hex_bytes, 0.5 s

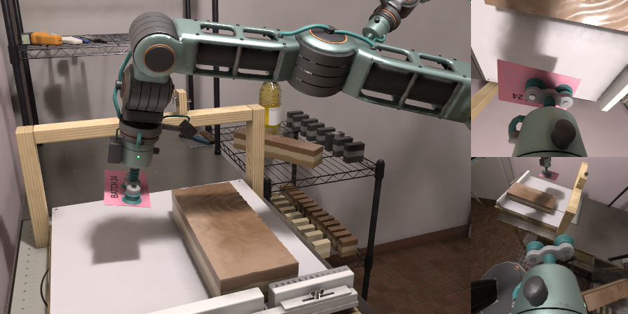R 284 154 1087, -67 59 -45, -71 -33 62, 40. L -182 339 705, -21 98 2, 25 7 -97, 0. Camera 537, 0 36 93, 100 0 0

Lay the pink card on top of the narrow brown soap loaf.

8008008008008008000008B678168F83B75A871FFF
